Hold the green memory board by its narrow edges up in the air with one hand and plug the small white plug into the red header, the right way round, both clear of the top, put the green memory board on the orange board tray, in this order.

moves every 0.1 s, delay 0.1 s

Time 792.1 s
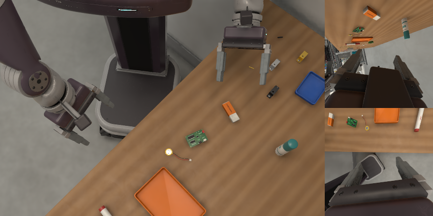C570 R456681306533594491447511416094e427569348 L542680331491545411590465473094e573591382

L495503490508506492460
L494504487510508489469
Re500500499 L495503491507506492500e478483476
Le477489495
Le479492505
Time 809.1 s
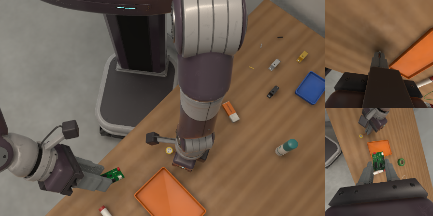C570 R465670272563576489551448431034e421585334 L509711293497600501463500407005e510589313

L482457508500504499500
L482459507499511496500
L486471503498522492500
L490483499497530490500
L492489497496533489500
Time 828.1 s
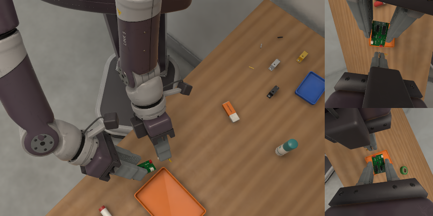C570 R485678279571568483535445424034e429590336 L498682287520582446465558574005e492570342

R526509510500505494500 L528507508501504494500
R521508509500504495500 L523505507500503495500
R514505506500503497500 L516503505500502497500
R508502504501502498500 L509501503500501498500
R503500503 L503500502
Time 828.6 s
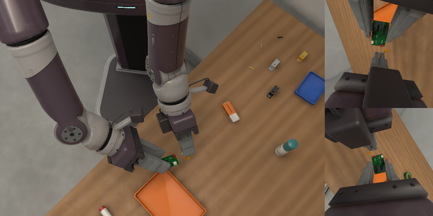C570 R496682283575563479525444421034e436595339 L511686290522581446474559577005e500572341

hold
hold
hold
hold
hold
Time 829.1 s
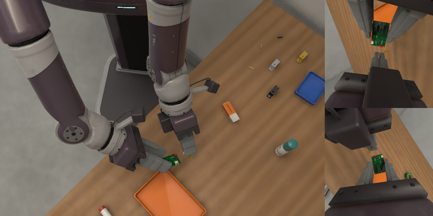C570 R497683283575563479525444421034e436596339 L511686290523581446475559577005e500573341

L500499501
hold
hold
hold
hold
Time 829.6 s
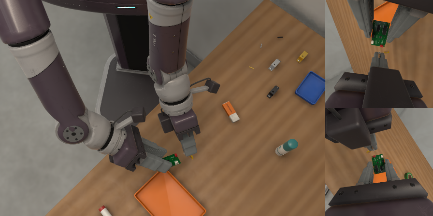C570 R497683283575563479525444421034e436596339 L512686290523581446475559577005e501573341

hold
hold
L496499501501500499500e498502503
L493498501
L492498501
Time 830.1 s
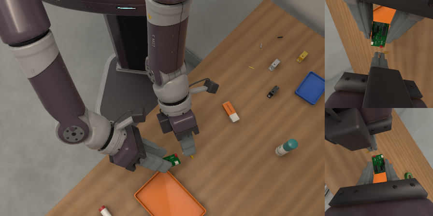C570 R497683283575563479525444421034e436596339 L511686290524581446475558577005e500573342

L493498500500500499500
L495499499
L496499499
R500499501
hold
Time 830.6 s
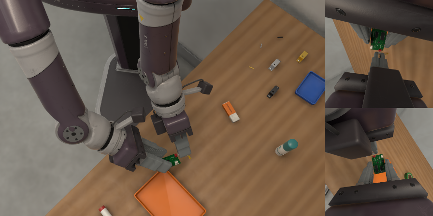C570 R497683283575563479525444421034e436596339 L508686289525581447476559577005e498573341

hold
L499499501
hold
hold
hold
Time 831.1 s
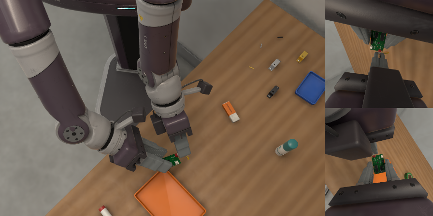C570 R497682283575563479525444421034e436596339 L508686289525581447476559577005e498573341

hold
hold
hold
hold
hold
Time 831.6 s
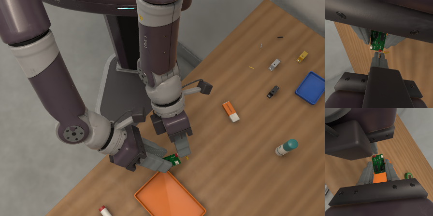C570 R497682283575563479525444421034e436596339 L508686289525581446476559577005e498573341

L500499501499501501500
L500499501499502502500
L499499501499502502500
L498499501
hold
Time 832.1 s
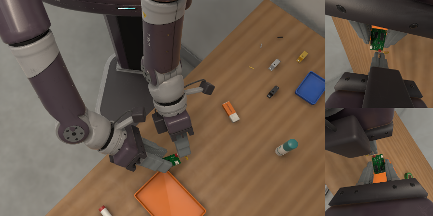C570 R497682283575563479525444421034e436596339 L508686289521581445476559577005e499573343

L498499500
L498499500
hold
L498498501
hold
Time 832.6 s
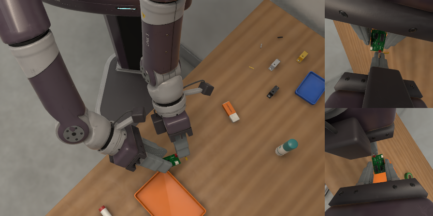C570 R497682283575563479525444421034e436596339 L507686289521581445476559577005e499573343

L499499501
hold
hold
hold
hold
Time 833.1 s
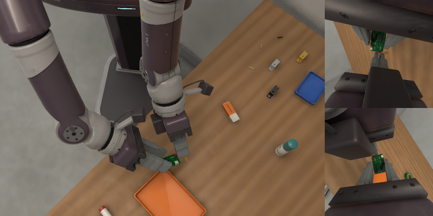C570 R497683283575563479525444421034e436596339 L507686289521581445476559577005e499573343

hold
L499499501500500500510
L500499501500500500505
hold
hold
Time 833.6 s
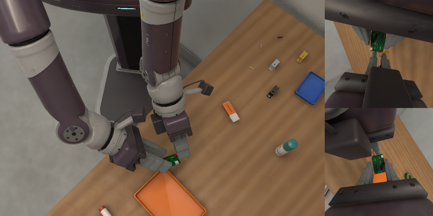C570 R497682283575563479525444421034e436596339 L507686289521581445476559577010e499573342

hold
L500499501499500503500
L501500502498500505500
L503500503497500506500
L502500503498500505500
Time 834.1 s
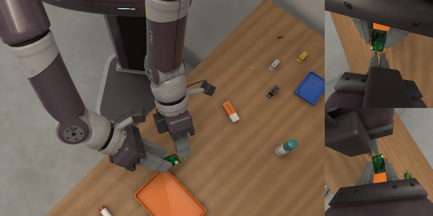C570 R497683283575563479525444421034e436596339 L508686289518581444473559576010e500573344

L501499502499500503500
hold
hold
hold
L500499501500500500497
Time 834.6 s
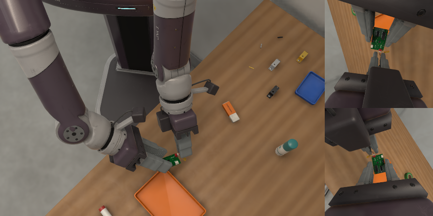C570 R497683283575563479525444421034e436596339 L508686289514580442471559575010e502574346

hold
hold
hold
hold
hold
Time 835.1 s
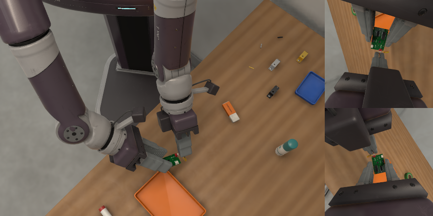C570 R497682283575563479525444421034e436596339 L508686289514581442471559575004e503574346

hold
hold
hold
L498500501
hold
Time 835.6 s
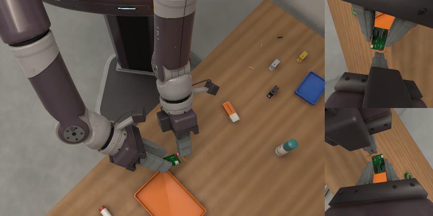C570 R497682283575563479525444421034e436596339 L508686289514581442471559575004e502574346

L497499500
L496498500
L496499500
L495499499
L494498499
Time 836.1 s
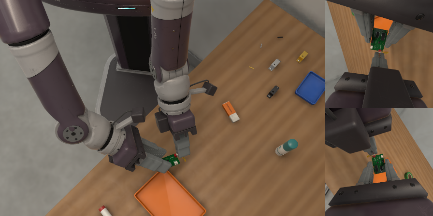C570 R496683283575563479525444421034e436596339 L507686289515581443471559575004e502574345

L494498499
L494498499
L494499499
L494498499
R505498503500499498500
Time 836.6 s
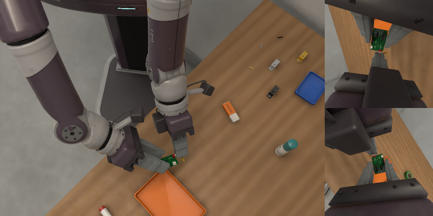C570 R496683283574564478525444421034e436595339 L506686289516581443471559575004e501574345

hold
hold
R505499502
L495499498
hold
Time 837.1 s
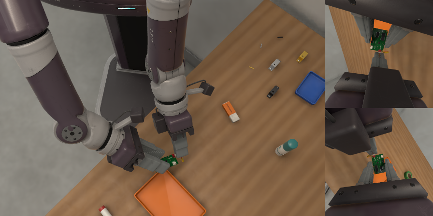C570 R496683282574564478525444421034e436595339 L506686289516581443471559575004e500574345

R505498503 L494498499
L494498499
L493498498
hold
L493498498
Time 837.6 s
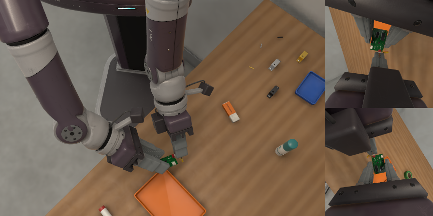C570 R496683282574564478525444421034e436595339 L506686289516581443470559575004e500574345

hold
hold
hold
L496498499
L498498499
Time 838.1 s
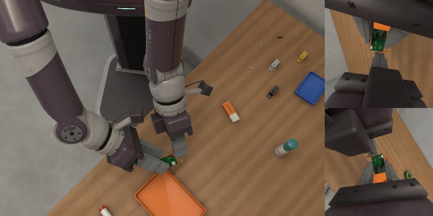C570 R496683282574564478525444421034e436595339 L506686289516581443470559575004e500574345

L500499500
L501499501
L502499501
L502499502
L502499502
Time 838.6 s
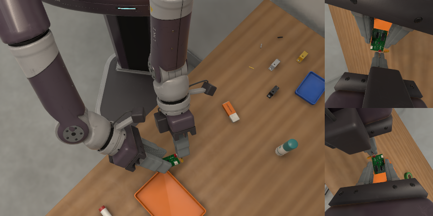C570 R497683283575563479525444421034e436596339 L507686289515581443471559575004e501574345

L502499502500500500508
hold
hold
L499499501
hold
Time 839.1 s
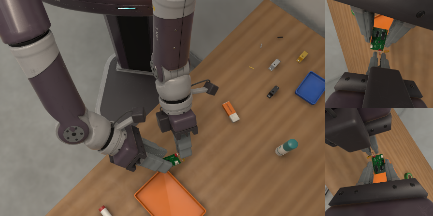C570 R497683283575562479525444421034e436596339 L508686289514581443471559575012e502574346

L501496503
L503493507
L506488513
L511485516499499500512
L522486516500495500500
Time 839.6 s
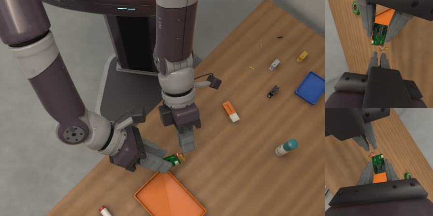C570 R497683283575562479525444421034e436596339 L510683293514580442471559575012e503572349

L531490514500491500500
L533494510500490500500
L530498507500490500500
R499499501 L521499505500492499500
L513499503500495499500
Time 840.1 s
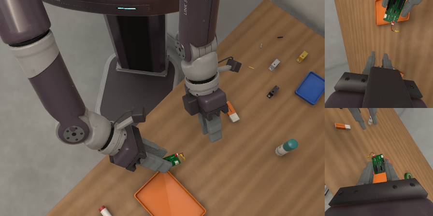C570 R497683283575563479525444421034e436596339 L526679298523580445459559569024e510568355

hold
hold
L500499501
hold
hold
R500499499501502500500
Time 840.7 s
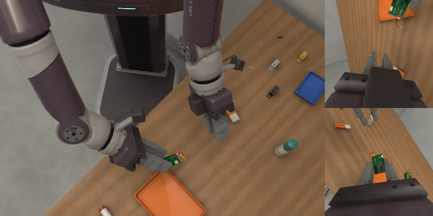C570 R497683283575563479525444421034e436596339 L527679298524580446458559569024e511568355

R500500497503505499500
R501501493507510499500
R502502489510515498500
R504503485513520498500
R504504482515524497500
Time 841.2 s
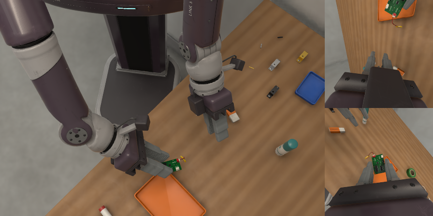C570 R498684279572564474509454412034e439597338 L527679298524580446458559569024e511568355

R504504481516526497500
R504504480517527497500
R504504480517527497500
R504504481517527497500
R503505482516526497500
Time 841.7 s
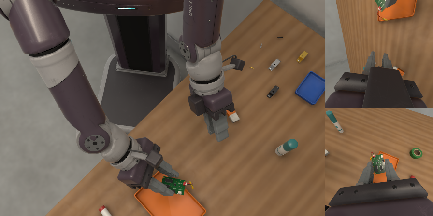C570 R501686269562570464467481407034e444598335 L527679298524580446458559569024e511568355

R502507484515523497500
R502516489510517498500
R500524494505510499500
R497527500
R494525504500501500500
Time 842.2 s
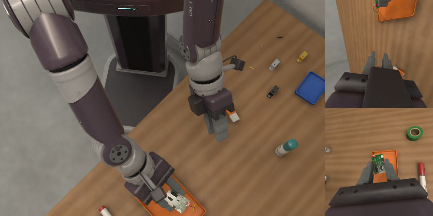C570 R502696262552576461436504423034e449606330 L527679298524580446458559569024e510568355

R490522507
R487519509
R488517510
R491514508
R494511505
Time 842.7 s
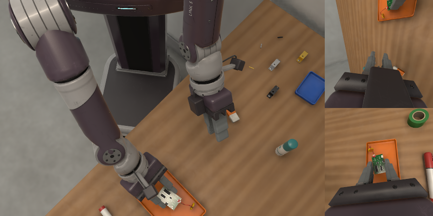C570 R498706265551576460436504424034e447612331 L527679298524580446458559569024e511568355

R497509503
R498508502
R499506502
R499502501
hold
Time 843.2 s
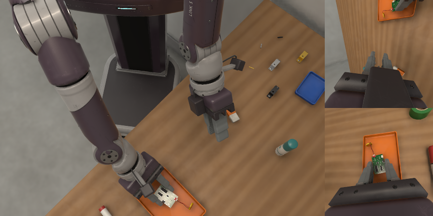C570 R496712266551576460436503423034e446617331 L527679298524580446458559569024e511568355

hold
hold
L499499501
hold
hold
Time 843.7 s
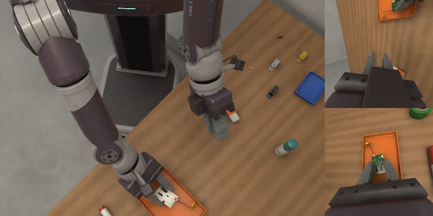C570 R496712266551576460436503423034e446617331 L527679298524580446458559569024e511568355

hold
hold
hold
hold
hold
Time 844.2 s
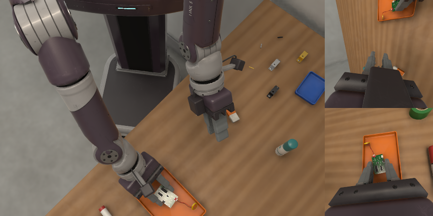C570 R496712266551576460436503423034e446617331 L527679298524580446458559569024e510568355

hold
hold
hold
hold
hold
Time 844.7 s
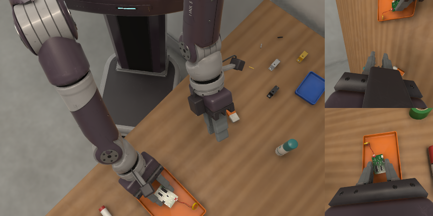C570 R496712266551576460436503423034e446617331 L527679298524580446458559569024e510568355

hold
hold
hold
R499500501500500500512
R499499501
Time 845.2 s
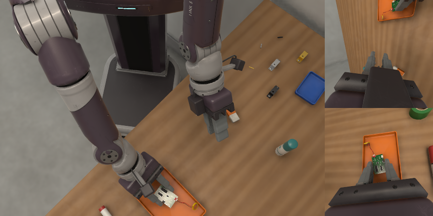C570 R496712266551576460436503423034e446617331 L527679298524580446458559569024e510568355

hold
R499498501
R499495502
R499490502
R498482503
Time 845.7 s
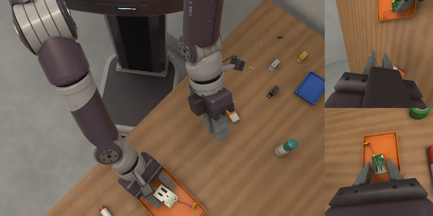C570 R496711266551576460436503423046e446616331 L527679298524580446458559569024e510568355

R496475504
R493469506
R490464508
R487459511e496479504 Le500498494
R486457512
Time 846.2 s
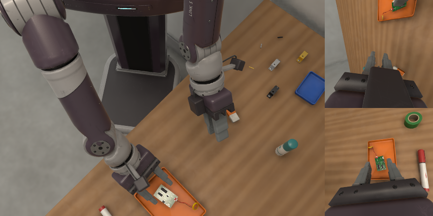C570 R493695268551576460436503424046e443599335 L527679298524580446458559569024e511568354

R487461511
R489469510
R493479506
R495486504501500500500
hold
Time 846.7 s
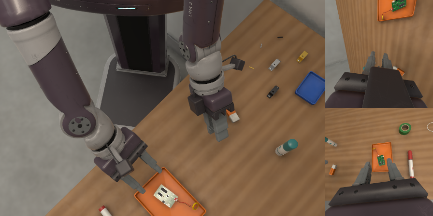C570 R488680272551576460436503424046e439587340 L527679299524580446458559569024e511567353

hold
R499499501
hold
hold
hold
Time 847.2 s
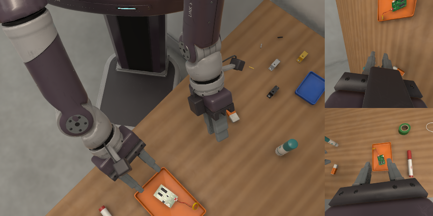C570 R487678273551576461436504424046e438585340 L527679298524580446458559569024e511567353

hold
hold
hold
hold
hold
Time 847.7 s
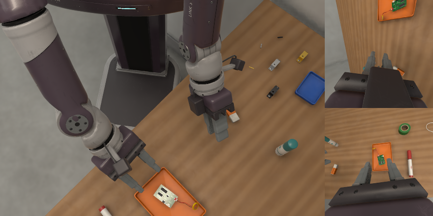C570 R487678273551576461436504424046e438585340 L527679298524580446458559569024e511567353

done
